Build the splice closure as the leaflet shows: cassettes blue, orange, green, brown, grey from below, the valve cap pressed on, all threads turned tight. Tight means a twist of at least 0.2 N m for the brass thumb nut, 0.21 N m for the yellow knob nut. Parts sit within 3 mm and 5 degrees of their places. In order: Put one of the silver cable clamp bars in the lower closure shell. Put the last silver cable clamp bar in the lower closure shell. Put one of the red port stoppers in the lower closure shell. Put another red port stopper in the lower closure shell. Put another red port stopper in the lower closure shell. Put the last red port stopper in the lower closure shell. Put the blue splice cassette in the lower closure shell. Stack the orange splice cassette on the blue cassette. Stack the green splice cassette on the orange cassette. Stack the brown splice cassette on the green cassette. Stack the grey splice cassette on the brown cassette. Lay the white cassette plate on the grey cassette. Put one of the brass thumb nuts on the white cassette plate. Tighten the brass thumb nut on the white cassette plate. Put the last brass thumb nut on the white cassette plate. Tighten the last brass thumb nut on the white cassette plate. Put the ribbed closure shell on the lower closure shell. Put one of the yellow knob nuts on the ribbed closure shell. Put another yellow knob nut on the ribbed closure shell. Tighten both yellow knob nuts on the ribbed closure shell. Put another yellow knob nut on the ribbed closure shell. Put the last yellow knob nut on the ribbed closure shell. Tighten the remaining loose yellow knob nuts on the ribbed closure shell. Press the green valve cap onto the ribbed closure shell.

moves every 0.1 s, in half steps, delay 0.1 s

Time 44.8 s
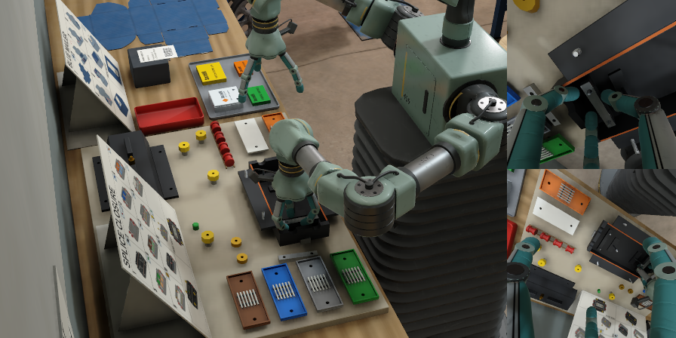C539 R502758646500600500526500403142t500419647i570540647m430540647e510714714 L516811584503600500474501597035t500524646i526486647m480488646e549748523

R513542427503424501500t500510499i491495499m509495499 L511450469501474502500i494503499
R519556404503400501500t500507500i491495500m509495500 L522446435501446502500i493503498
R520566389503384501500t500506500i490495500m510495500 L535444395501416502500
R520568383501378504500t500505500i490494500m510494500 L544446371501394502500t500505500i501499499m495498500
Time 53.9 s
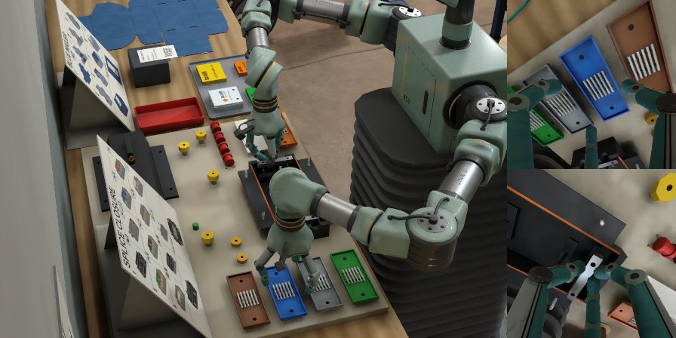C539 R502805634502600492474508596010t500482646i507508643m493508643e503732707 L512807536500600500403500474090t500553647i546474646m454474646e574750503

hold
hold
R501506502504500499500
R501514504506500498500
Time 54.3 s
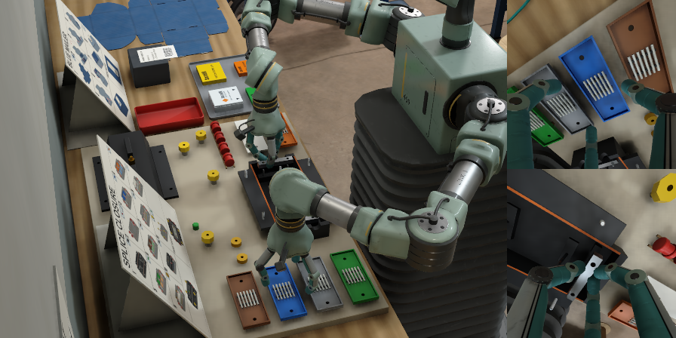C539 R502805634502600493474508596010t500482646i507508643m493508643e503732707 L512807536500600500403500474090t500553647i546474646m454474646e574750503

R501524504
R501526502
R503528501
R503526501
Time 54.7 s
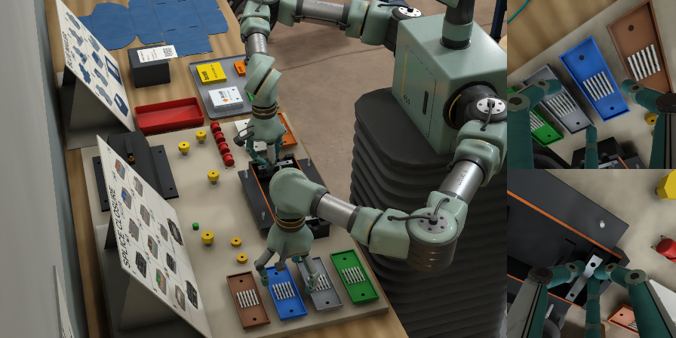C539 R502810634503600495474505596010t500482646i507508643m493508643e502733705 L512807536500600500403500474090t500553647i546474646m454474646e574750503

R503516501
hold
Rt500506497i500497499m500497499
Rt500500499i507500502m493500502
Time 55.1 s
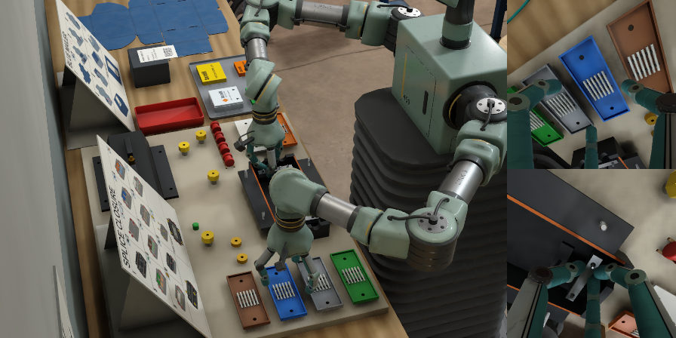C539 R502813634503600495474505596010t500482646i507508643m493508643e502736705 L512807536500600500403500474090t500553647i546474646m454474646e574750503

Rt500496500i511503503m489503503
Rt500496501i512503504m488503504
Rt500497501i510504503m490503503
Rt500499501i509504503m493503502
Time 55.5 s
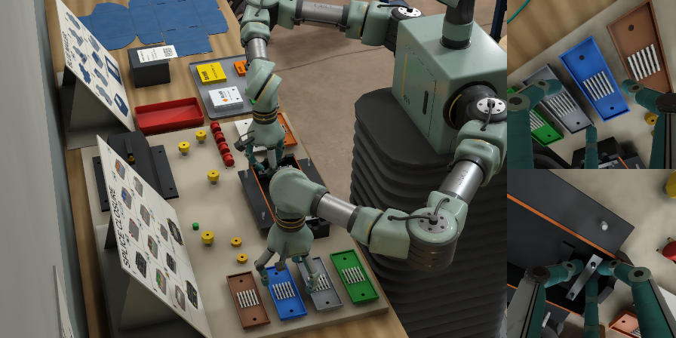C539 R502813634503600495474505596024t500478646i515509646m482510647e502736705 L512807536500600500403500474090t500553647i546474646m454474646e574750503

R499486504m495503501
R497472505i508504502
R497460505i507503502m499501500
R494458508i501500500m502499500
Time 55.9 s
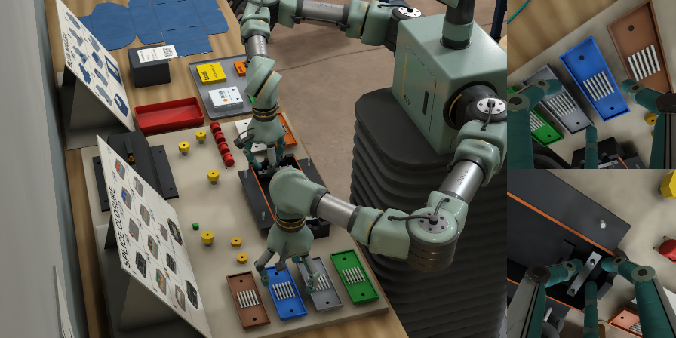C539 R502809634503600495474505597033t500478647i523513648m477512647e502733705 L512807536500600500403500474090t500553647i546474646m454474646e574750503

R472464523502500499500i497499499m503499499
R440476544503500501500i496498499
R407494564506500505500
R389510576506498505500t500496500i502501500m497502500
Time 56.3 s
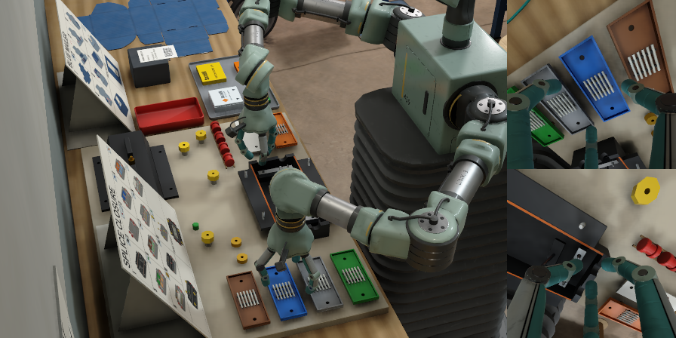C539 R493805640502600497474504597030t500478647i520511647m480511647e504730710 L512807536500600500403500474090t500553647i546474646m454474646e574750503

R398518571506498505500t500493500i505503500m495503500
R422518558504498505500 L501498502
R456510534
hold
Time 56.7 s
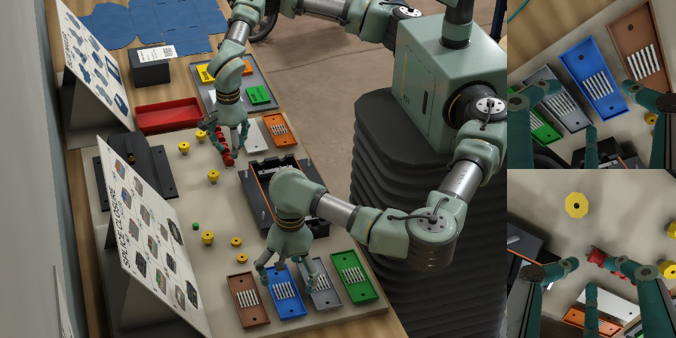C539 R477808651500600499473501596041t500471647i525514647m476514647e505731714 L512807536500600500403500474090t500553647i546474646m454474646e574750503

R497498503
hold
hold
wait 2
R504498501
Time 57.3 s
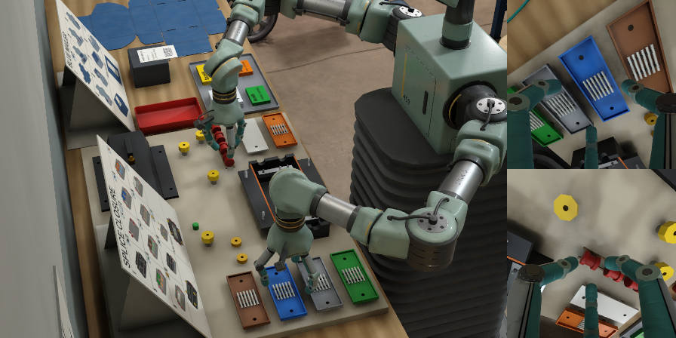C539 R476808651500600500473500596042t500471647i525514647m475514647e505731714 L512807536500600500403500474090t500553647i546474646m454474646e574750503

R504498499
hold
hold
hold
R503516501500502500500
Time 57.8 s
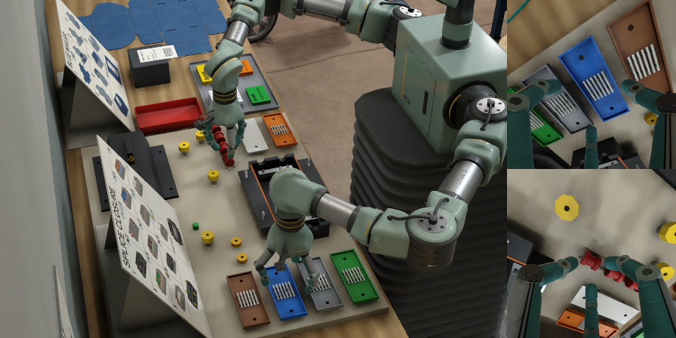C539 R476808651500600500473500596042t500471647i525514647m475514647e505731714 L512807536500600500403500474090t500553647i546474646m454474646e574750503

R503532501500504500500
R503544501
R503540501t500505500i495498500m504498500
R503526501t500506500i495497500
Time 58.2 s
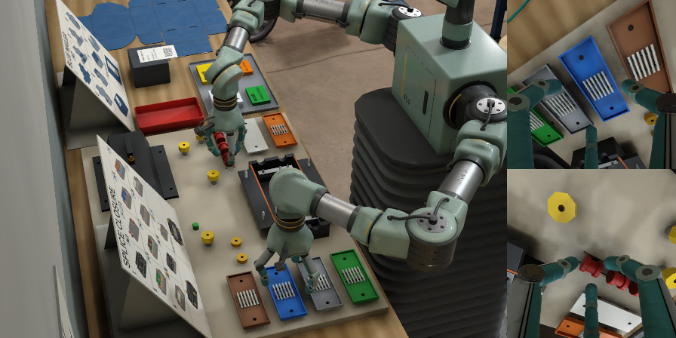C539 R477814651500600500475500597042t500471647i525514647m475514647e504734714 L512807536500600500403500474090t500553647i546474646m454474646e574750503

Rt500506500i495497500m504498500
Rt500506500i495497500m505498500
Ri496498500m504498500
Rt500502499i498499499m501499499
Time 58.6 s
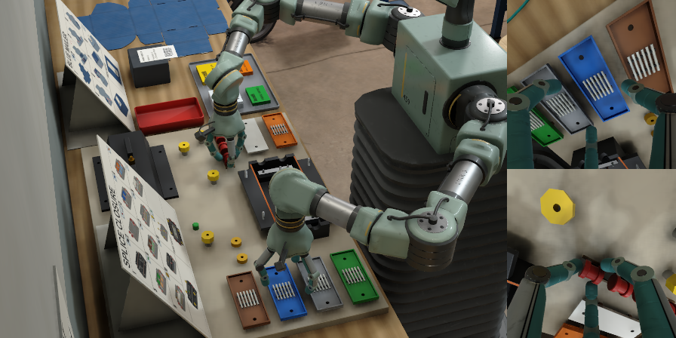C539 R477816651500600500475500597029t500479647i520511648m480512647e504736713 L512807536500600500403500474090t500553647i546474646m454474646e574750503

Rt500504498i493496497m505497498
Rt500508496i489494494m509494495
Rt500509496i487493493m512493494
hold
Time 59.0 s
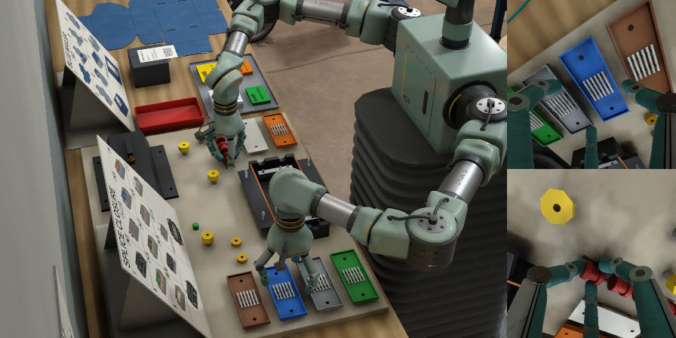C539 R476816651500600500475500597022t500483645i517508646m482509645e504736713 L512807536500600500403500474090t500553647i546474646m454474646e574750503

Rt500505498i491496496m509496496
hold
R503496501t500503499i493498497m508498497
R503480501t500501500i495499499m506499499
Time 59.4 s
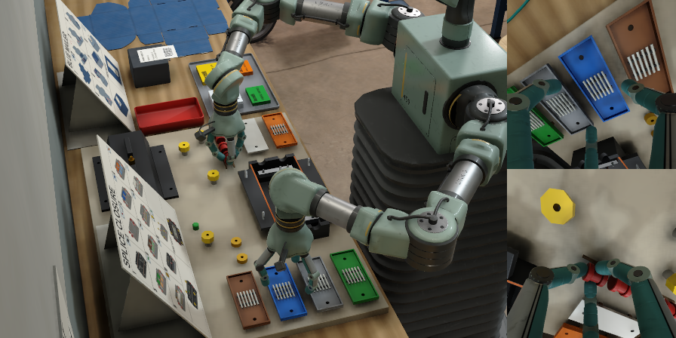C539 R477816651500600500475500597016t500486644i514507644m484507644e504737713 L512807536500600500403500474090t500553647i546474646m454474646e574750503

R504462501
R519438494m506498498
R542426481m505498498
R577436464t500501500i495499498m504499498
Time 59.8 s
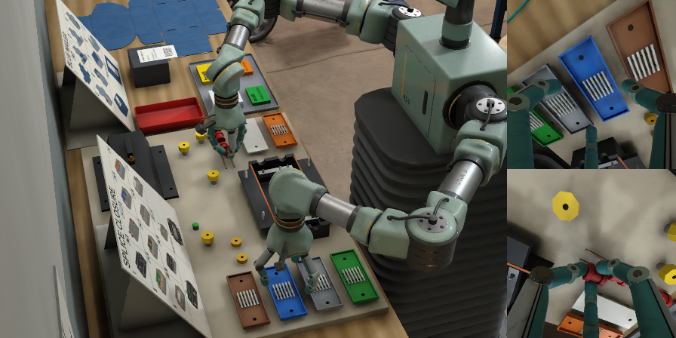C539 R479808650500600500475500597017t500485645i515507645m484508645e505731714 L512807536500600500403500474090t500553647i546474646m454474646e574750503

R600460450t500499500i496500498m503500498
R598490453i497500499m503500499
R579508463t500499500i498501499m502501499
R546510480t500501500i497500499m503499499
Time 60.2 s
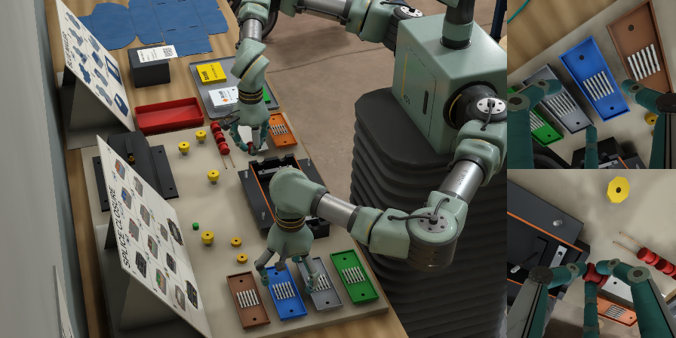C539 R494803642499600500475500597018t500484645i515507645m483508645e505728711 L512807536500600500403500474090t500553647i546474646m454474646e574750503

R521506494t500502499i495499498m505498498
R506500500t500503499i493497497m507497497
Rt500503499
Rt500501500i495498498m505499498
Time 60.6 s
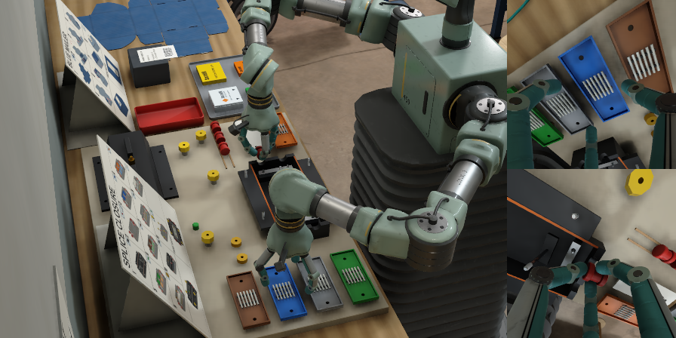C539 R498805640500600500475500597017t500485644i514507645m484508645e504729709 L512807536500600500403500474090t500553647i546474646m454474646e574750503

R502498499502500499500i496499499
R503504495507502502500m504499499
R503510491511504503500t500499500i497500499m503500499
R504516492509504503500m502500499
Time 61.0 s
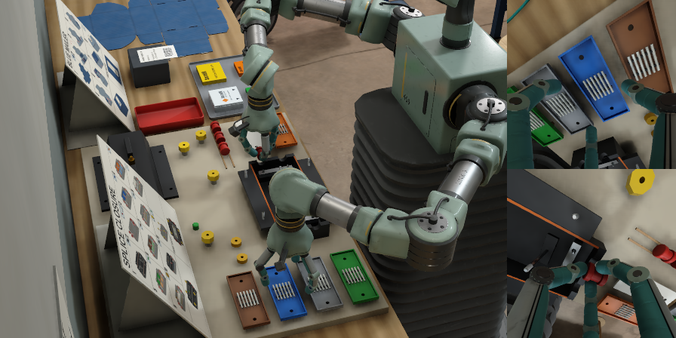C539 R498805640499600502475498597017t500485645i515507645m484508645e504729708 L512807536500600500403500474090t500553647i546474646m454474646e574750503

R503520497i498501499m502500499
R503520501i498500499
R501518504i497499499m504499499
R501512504t500502499i494498498m506498498
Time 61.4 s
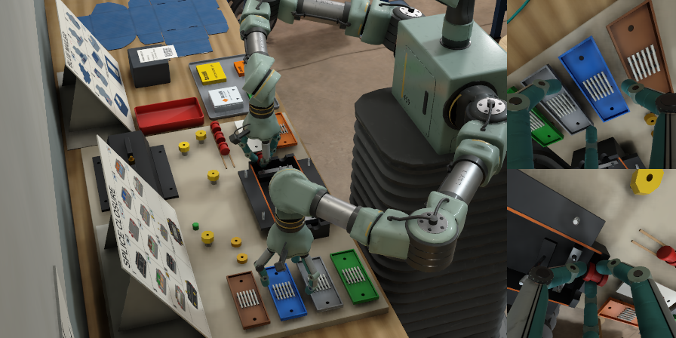C539 R498809639498600505477494597018t500484645i515507645m483508645e502730704 L512807536500600500403500474090t500553647i546474646m454474646e574750503

Rt500503499i493497498m507498498
Rt500499500i497500499m504500499
Rt500492501i504504501m497504501
Rt500488502i509507502m493506502
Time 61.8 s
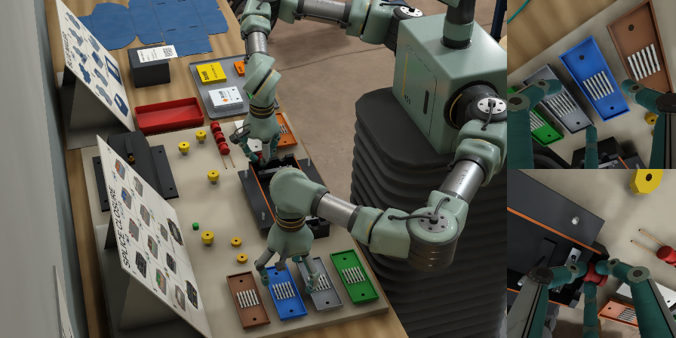C539 R498809639498600505477494597019t500483645i514507644m483508644e502730703 L512807536500600500403500474090t500553647i546474646m454474646e574750503

Rt500489502i511508503m492507503
Rt500494501i512508503m491507503
Rt500495501i512508504m489508504
Rt500494501i512508503m489508504
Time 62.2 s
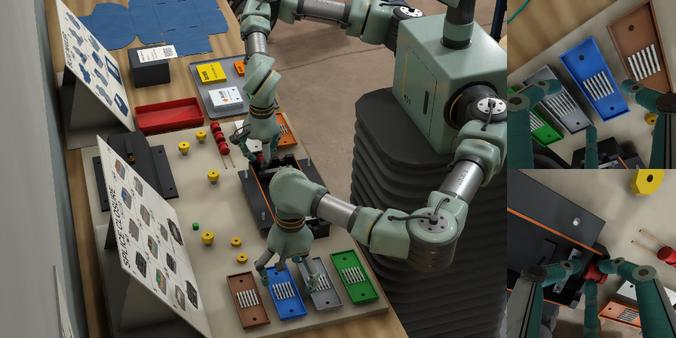C539 R498809639498600505477495597030t500476645i520511644m481511644e502730703 L512807536500600500403500474090t500553647i546474646m454474646e574750503

R503506503t500494502i511508504m489508505
R503488501t500493502i510507504m489508505
R501466504t500493502i509506503m489507504
R486458517t500493502i505503502m491505503
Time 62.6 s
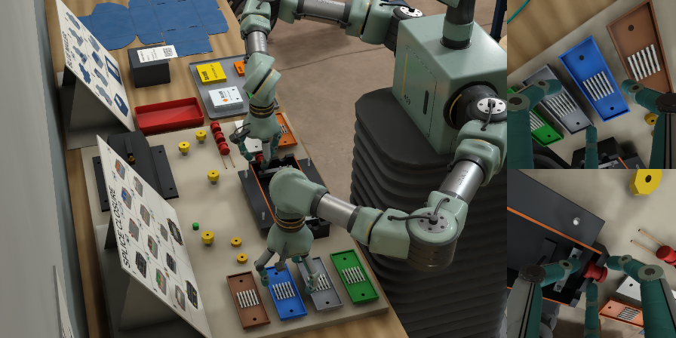C539 R498807639498600506477494597050t500470647i530518648m471518648e503729703 L512807536500600500403500474090t500553647i546474646m454474646e574750503

R467458535497500499500t500501500i496497499m502498499
R440476563496498499500i493495498m506496498
R419492584495496497500t500504499i495496498m507495497
R410510595493496498500t500501499i497498499m503498498
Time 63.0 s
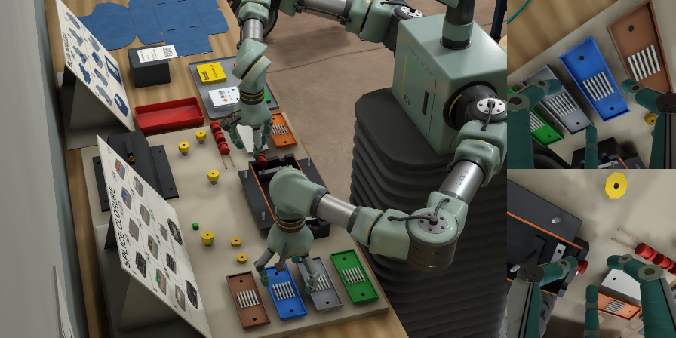C539 R489802648499600504476496597044t500471647i526515647m474515647e505726713 L512807536500600500403500474090t500553647i546474646m454474646e574750503

R411524592m501499500
R429530574496498499500
R448528554
R471516530498498501500
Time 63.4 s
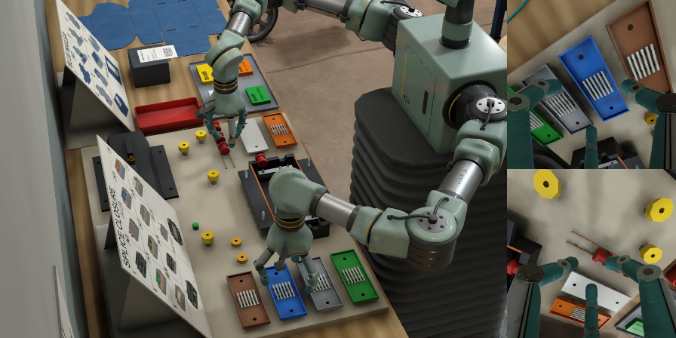C539 R476806661501600501474500597042t500471646i525514646m475515647e507730721 L512807536500600500403500474090t500553647i546474646m454474646e574750503

hold
hold
hold
R502514499
R502532499501502502500
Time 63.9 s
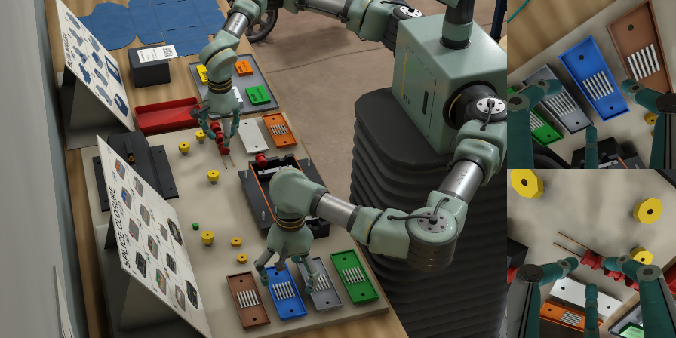C539 R473808663500600500474500596042t500471646i525514646m475515647e508731723 L512807536500600500403500474090t500553647i546474646m454474646e574750503

R503544501
R503540501t500503500i497498500m505497499
R503526501t500510500i491495500
Ri496498500
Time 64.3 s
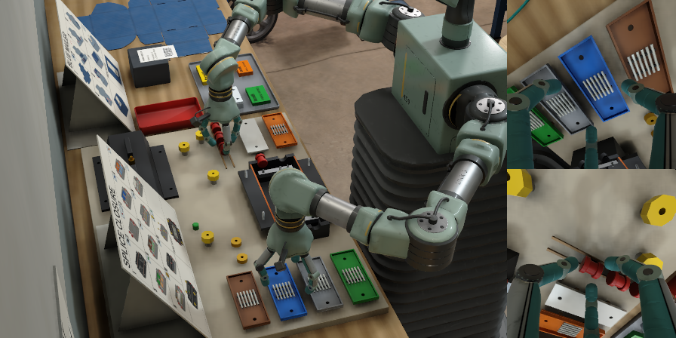C539 R473815663500600500475500597039t500473646i524514647m477513647e507736722 L512807536500600500403500474090t500553647i546474646m454474646e574750503

Rt500504500i496497500m504498500
Rt500502500i497498500m504498500
Rt500499500
Rt500502499i497498498
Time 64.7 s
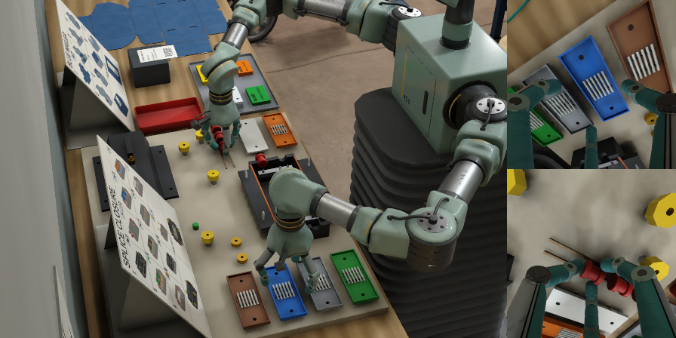C539 R473816663500600500475500597028t500479646i519511647m480511647e507736722 L512807536500600500403500474090t500553647i546474646m454474646e574750503

Rt500506498i492496496m507496497
Rt500510496i488494494m511494494
Ri488494494m512493493
Rm512494494
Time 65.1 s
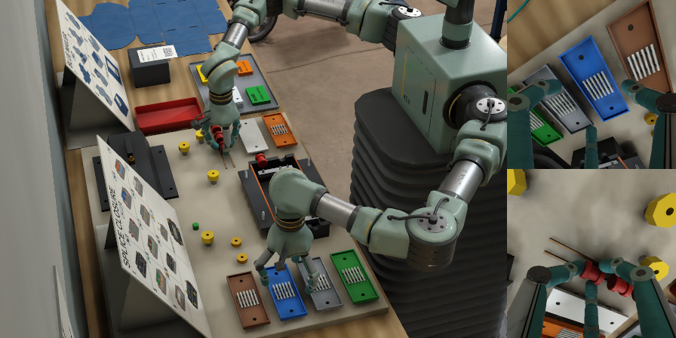C539 R473816663500600500475500597024t500482646i518510646m481510646e507736722 L512807536500600500403500474090t500553647i546474646m454474646e574750503

hold
hold
hold
R503494501t500505498i491496496
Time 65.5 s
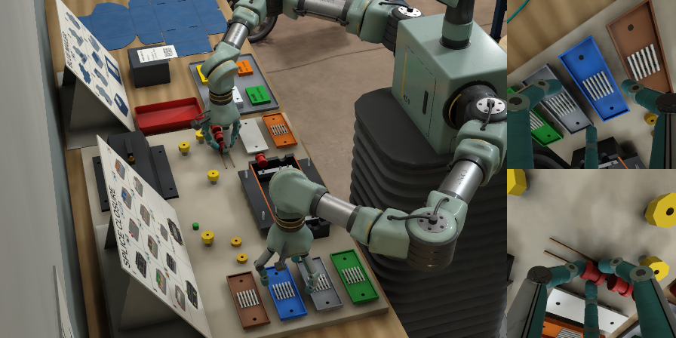C539 R473816663500600500475500597016t500486644i515507644m485508644e507736722 L512807536500600500403500474090t500553647i546474646m454474646e574750503

R503480501
R506462498
R527442487
R557432474
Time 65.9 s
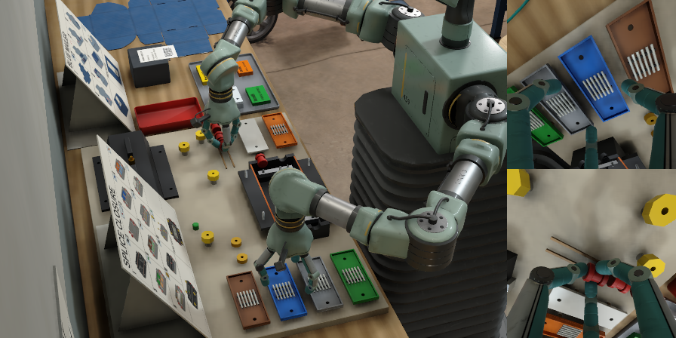C539 R473814663500600500475500597016t500486644i515507644m485508644e507735722 L512807536500600500403500474090t500553647i546474646m454474646e574750503

R593436455
R620452442
R636478433i491497496
R638496432499500498500
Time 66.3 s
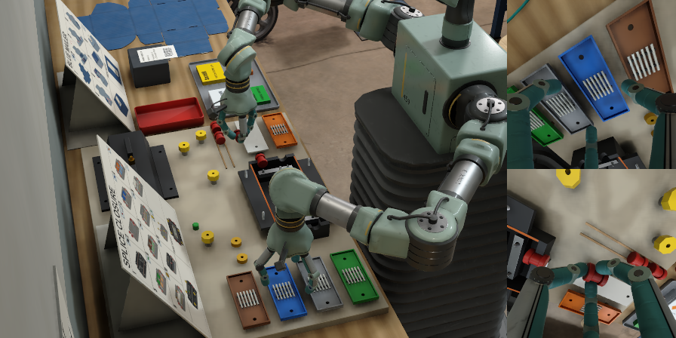C539 R490803654499600500475499597016t500486644i515507644m485508644e508728720 L512807536500600500403500474090t500553647i546474646m454474646e574750503

R619510445
R591514457
R554510477
R524504490
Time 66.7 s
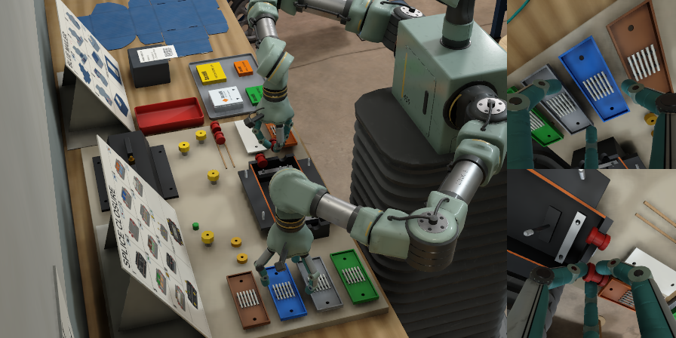C539 R510804645499600500475500597016t500486644i515507644m485508644e505729712 L512807536500600500403500474090t500553647i546474646m454474646e574750503

hold
hold
hold
hold
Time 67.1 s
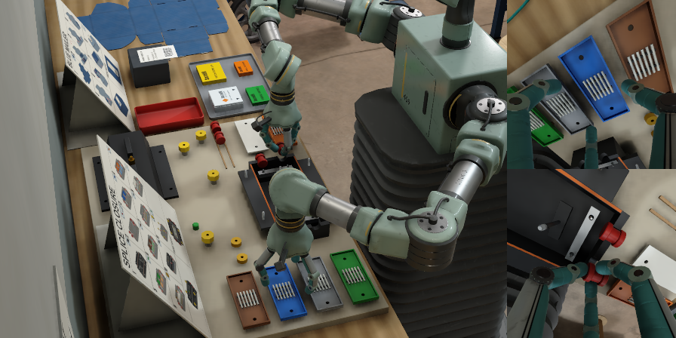C539 R512805644500600500475500597016t500486644i515507644m485508644e505729712 L512807536500600500403500474090t500553647i546474646m454474646e574750503

hold
R503504495509502503500
R505510488519504507500
R505518488518504505500i490498496
R504520492
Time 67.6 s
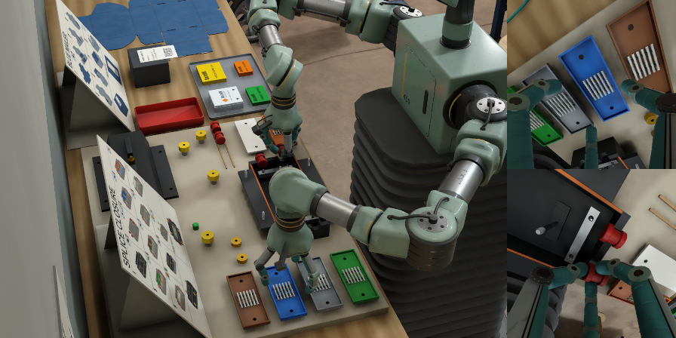C539 R512806642498600508476491597016t500486644i515507644m485508644e503728704 L512807536500600500403500474090t500553647i546474646m454474646e574750503

R502522499503502501500m509497496
R501520504i491497496
hold
Rt500503499i493498498m507498498
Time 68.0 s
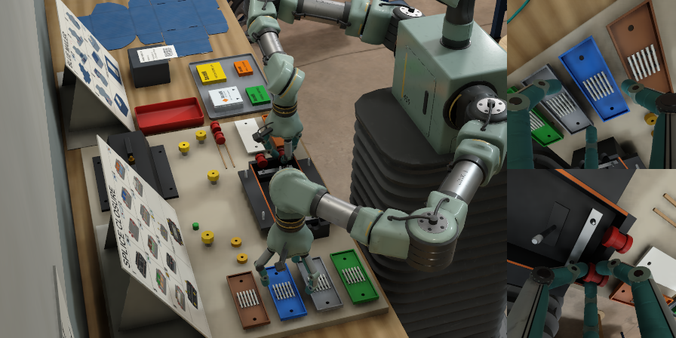C539 R512809642497600509477490597016t500486644i515507644m485508644e502730703 L512807536500600500403500474090t500553647i546474646m454474646e574750503

Rt500501500i497500500m502500500
Rt500499500i500501501m499501501
Rt500498499i502502500m498501500
R503510503t500497500i503502501m497502501
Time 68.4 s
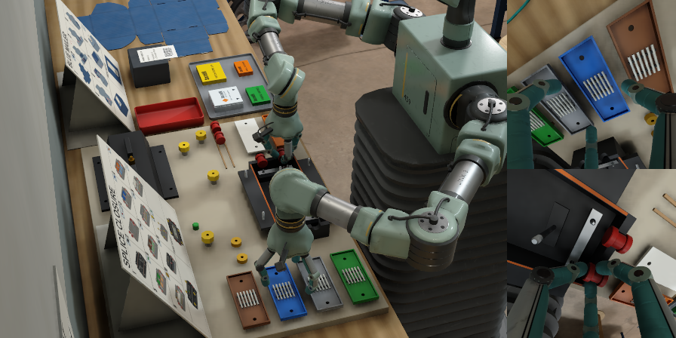C539 R512809642497600509477490597017t500485644i514507644m484508644e502730703 L512807536500600500403500474090t500553647i546474646m454474646e574750503

R503510503t500496500i505503501m496503501
Rt500491502i509506503m491506503
Rt500491502i511508504m489508504
Rt500493502i513509505m487509505
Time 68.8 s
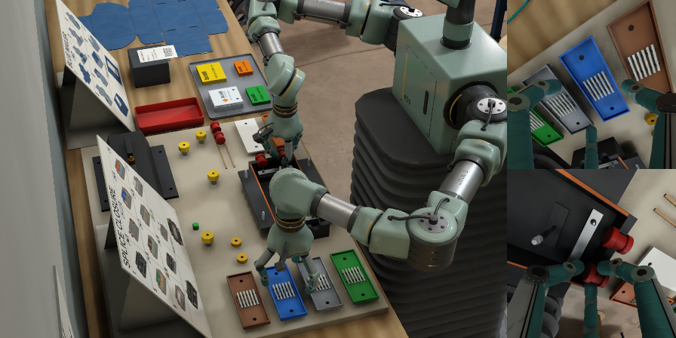C539 R512809642497600509477490597025t500478645i517509643m482510643e502730703 L512807536500600500403500474090t500553647i546474646m454474646e574750503

Rt500494502i514509505m486509505
R504506505t500493502i514509505m486509505
R503488503t500493502i513508504m486509505
R503468503501504497500t500494501i512507504m486508505
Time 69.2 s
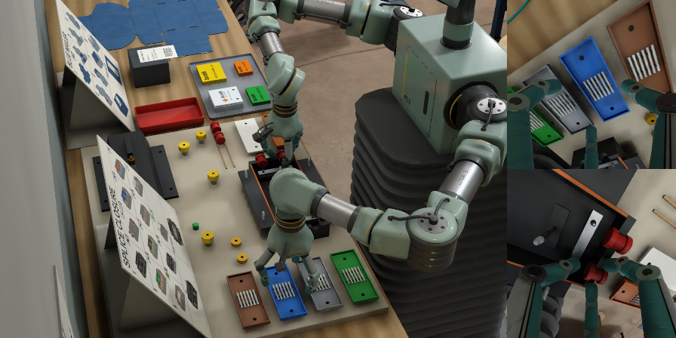C539 R512809642497600509477490597039t500473647i524514646m476514645e502730703 L512807536500600500403500474090t500553647i546474646m454474646e574750503

R491458513499524496500t500498500i504502501m496502502
R477460526499552496500t500505499i493495498m507495498
R460474546496586495500t500510497i486491495m515491495
R447486558496608493500t500501500i496498499m504497499
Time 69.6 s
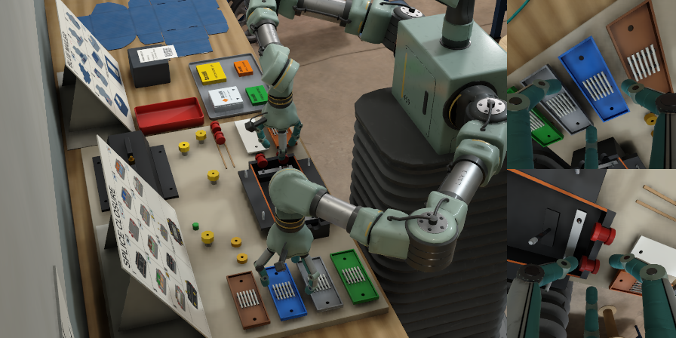C539 R509803644501600509497491599047t500472647i528517647m471517648e504727706 L512807536500600500403500474090t500553647i546474646m454474646e574750503

R441494566493620492500t500502499i495497498m506497498e521530590
R440498569491622492500t500496501i502501501m499500501e527528586
R442496568491624497500i501500501e531530587
R443498568491624499500
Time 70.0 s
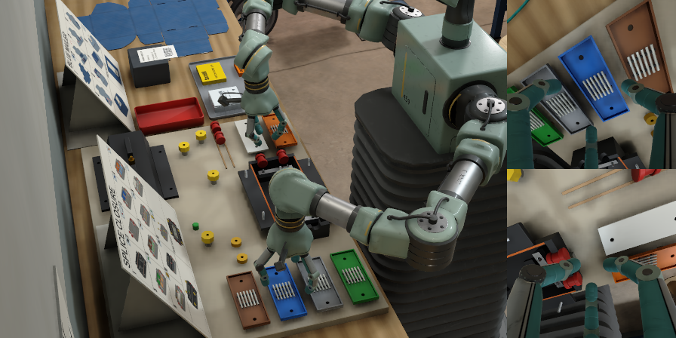C539 R497802657510599499571493570038t500473646i524514646m476513646e509733725 L512807536500600500403500474090t500553647i546474646m454474646e574750503

R445498567489624499500
R443500566490624501500
R443502566490624503500
R445506565491624505500
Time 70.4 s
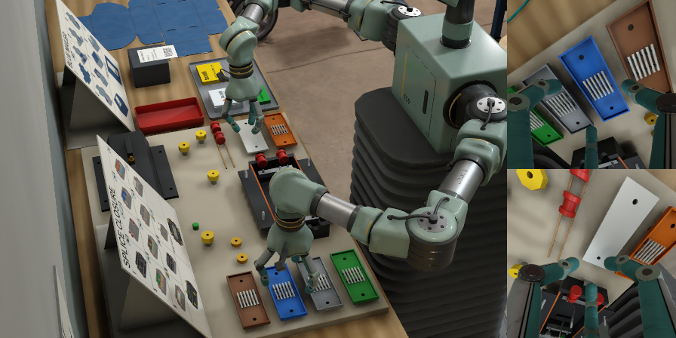C539 R488802667506599488599496510040t500472646i524514647m476514647e514738736 L512807536500600500403500474090t500553647i546474646m454474646e574750503

R446510563494624506500
R448514562494624508500t500499500i501501500m499501500
R447518560497622509500
R451520557497618509500e513516515
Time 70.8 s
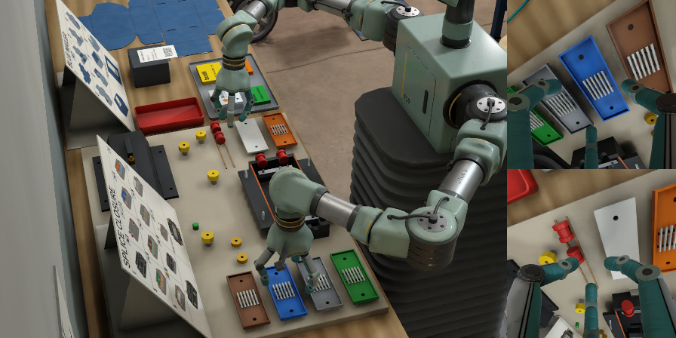C539 R478804678491598485578498438041t500472646i525514647m475514647e521743746 L512807536500600500403500474090t500553647i546474646m454474646e574750503

R458518546499600509500
R469514535498576507500
R483506520499544504500
R494502508501520502500
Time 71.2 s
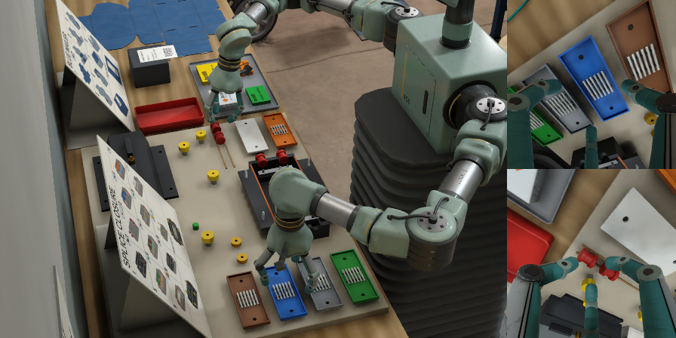C539 R469808687479597493529499404042t500471646i525515647m475514647e523746749 L512807536500600500403500474090t500553647i546474646m454474646e574750503

R501498502
hold
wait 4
R501496497
hold
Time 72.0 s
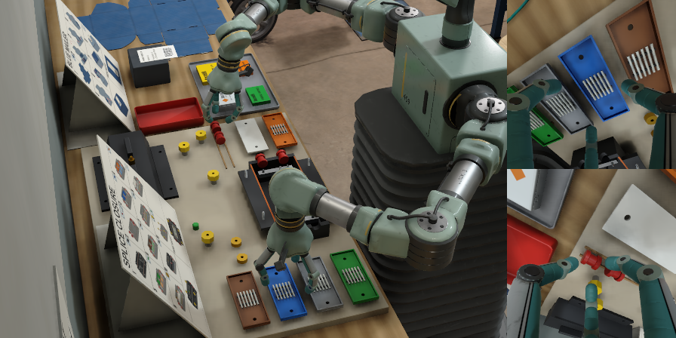C539 R469808687478597494527500404042t500471646i525515647m475514647e523746748 L512807536500600500403500474090t500553647i546474646m454474646e574750503

hold
hold
R500514500500502500500
R497532499500506500500
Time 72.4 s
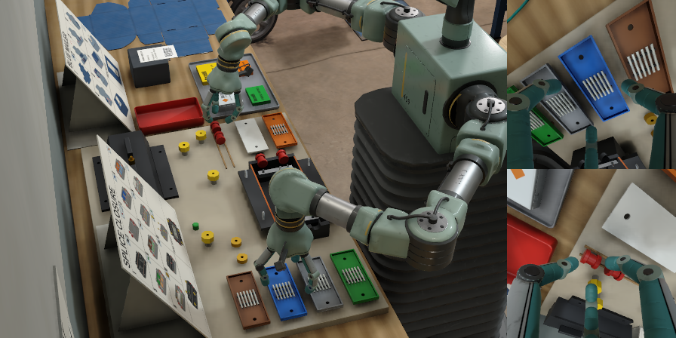C539 R469808687478597494527500404042t500471646i525515647m475514647e523746748 L512807536500600500403500474090t500553647i546474646m454474646e574750503

R493544498
R493540498t500504500i496498500m504498500
R496526499t500505500i496497500
Rt500503499i495497498m505497498
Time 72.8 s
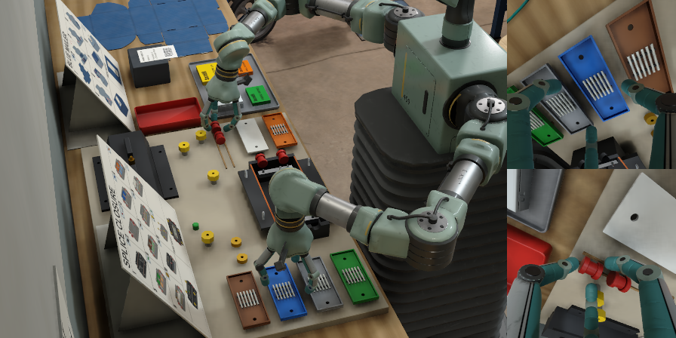C539 R468816687478597494524500403037t500474646i523514647m477513647e522750747 L512807536500600500403500474090t500553647i546474646m454474646e574750503

R502500499t500502500i497498500m502499500
Rt500504500i496498500m504498500
Rt500503501m502499501
Rt500504500i496498500m503498500
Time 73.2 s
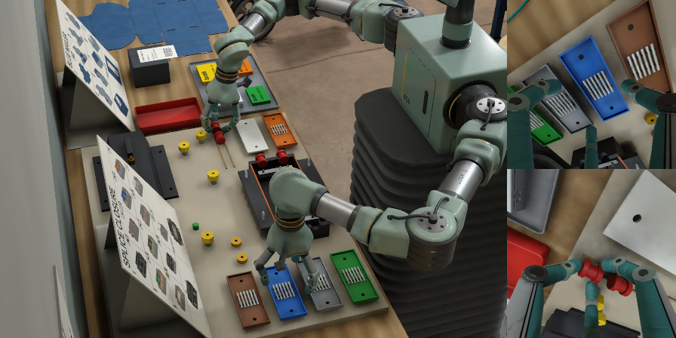C539 R468816687478597494524500403029t500478647i520511647m480511647e522750747 L512807536500600500403500474090t500553647i546474646m454474646e574750503

Rt500501499i497498499m503498499
Rt500505497i492496496m507496496
Rt500508496i488493494m512493494
hold
